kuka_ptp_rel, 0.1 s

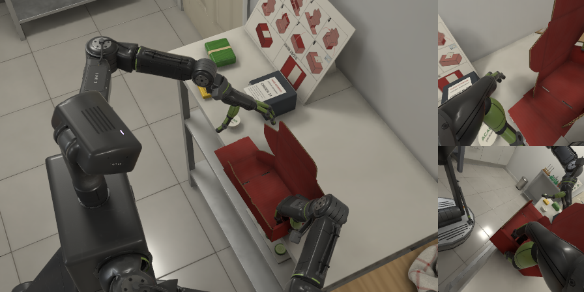R joints 74 25 -77 75 109 -77 -69, 480 -39 884, 0 -1 -100, -40 91 0, 3, tips 16 37 123, 24 58 124, 3 54 122, -11 43 56, -22 42 51. L joints 72 77 -81 107 90 -40 26, 481 291 919, -6 -40 -92, -99 15 0, 96, tips 15 36 106, 21 -130 107, 4 -130 109, -13 -131 104, -31 -125 84. Torso joints 396. Base. Camera 89 -696 2244, 18 58 -80, 95 -32 -2

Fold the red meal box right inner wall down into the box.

R: PTP_REL {A1 0.00, A2 -0.02, A3 0.00, A4 -0.05, A5 0.01, A6 -0.01, A7 -0.02}
R: GRIP(0.0)
R: SET_thumb({thumb_x 0.9, thumb_y -16.0, thumb_z 9.1})
R: SET_index({index_x 1.2, index_y 8.8, index_z 4.3})
R: SET_middle({middle_x -0.7, middle_y 5.9, middle_z 3.0})
L: PTP_REL {A1 -0.29, A2 -0.45, A3 -0.07, A4 -0.46, A5 0.23, A6 0.21, A7 -0.10}
